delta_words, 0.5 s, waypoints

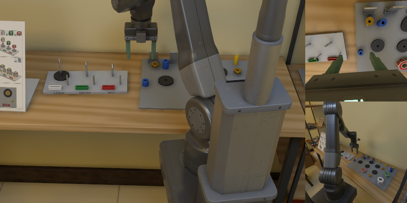R -32 854 1336, -1 100 0, 100 1 3, 74. Base. Camera 975, 1 62 78, 100 -1 0

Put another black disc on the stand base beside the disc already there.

R right 91 down 64 near 5 tipaway 0 B500500500
